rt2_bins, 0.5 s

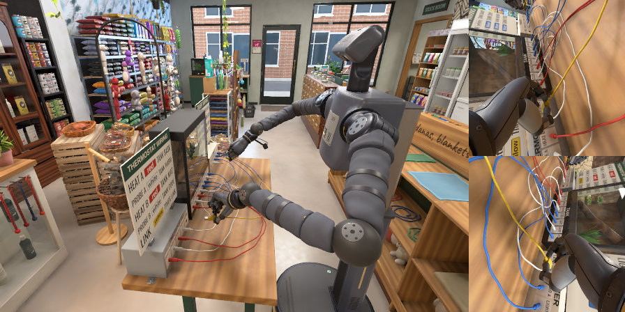R 544 -285 964, 61 -19 -77, 30 96 0, 3, tips 18 34 106, 18 60 108, 6 45 63, -10 43 56, -22 42 51. L 544 229 962, 61 19 -77, -29 96 1, 3, tips 16 -34 106, 19 -60 108, 7 -45 63, -10 -43 56, -22 -41 51. Base. Camera 388 901 1526, 10 -91 -41, -99 -11 0

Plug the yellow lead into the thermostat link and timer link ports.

0 166 148 130 129 128 180 255 128 126 130 128 129 130 128 128 128 128 129 128 128 128 128 167 115 130 127 127 76 255 128 128 128 128 128 128 128 128 128 128 128 128 128 128 128 128 128 128
